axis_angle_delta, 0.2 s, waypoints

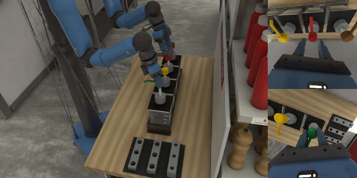R 490 -266 272, 23 12 -97, 50 -87 1, 32. L 490 -20 285, 32 -8 -94, 25 97 0, 45. Base. Camera 656 -1042 920, -26 71 -65, 96 26 -10

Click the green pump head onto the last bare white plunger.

right position: 0.3 0.0 -0.6; rotation: 0.31 0.65 0.69 0.4; gripper: 1.9
left position: 0.0 0.0 0.0
base: 0.0 0.0 0.0
